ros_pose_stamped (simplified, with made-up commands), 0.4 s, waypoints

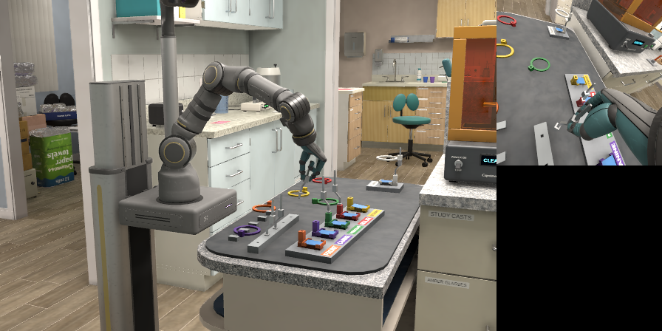R 491 -19 148, -35 2 -94, 76 59 -27, 2, tips 13 30 104, 14 51 105, 5 38 53. Base. Camera 973 -1457 481, -41 89 -19, 91 42 -1
pose: {position: {x: 0.4910, y: -0.0189, z: 0.1483}, orientation: {x: -0.448, y: -0.876, z: 0.071, w: 0.163}}
gripper: {position: 0.0017}
thumb: {thumb_x: 0.0132, thumb_y: 0.0298, thumb_z: 0.1043}
index: {index_x: 0.0135, index_y: 0.0506, index_z: 0.1049}
middle: {middle_x: 0.0054, middle_y: 0.0376, middle_z: 0.0530}
base: {forward: 0.0000, left: 0.0000, turn_left: 0.000}

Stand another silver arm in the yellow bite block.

pose: {position: {x: 0.5065, y: 0.0115, z: 0.1691}, orientation: {x: -0.645, y: -0.736, z: 0.056, w: 0.197}}
gripper: {position: 0.0003}
thumb: {thumb_x: 0.0146, thumb_y: 0.0397, thumb_z: 0.1013}
index: {index_x: 0.0149, index_y: 0.0414, index_z: 0.1017}
base: {forward: -0.0001, left: 0.0002, turn_left: 0.000}
